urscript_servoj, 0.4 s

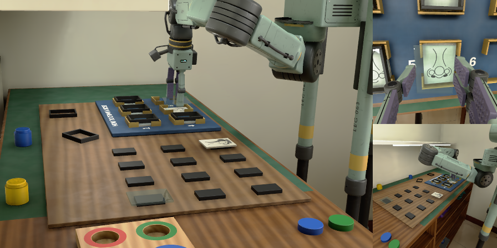R joints -44 109 75 137 67 77 -94, 499 -188 868, 0 -15 -99, -1 -99 15, 55. Torso joints 580. Base. Camera 898 1251 1209, -28 -92 -27, -96 28 2
servoj([-0.7698, 1.8998, 1.3174, 2.3826, 1.1721, 1.3472, -1.6347])
rq_move(138)
set_torso([0.580])
set_base([0.000, 0.000, 0.0000])

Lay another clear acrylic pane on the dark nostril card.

servoj([-0.7375, 1.9033, 1.3390, 2.3868, 1.1973, 1.3171, -1.6674])
rq_move(148)
set_base([0.000, 0.000, 0.0001])
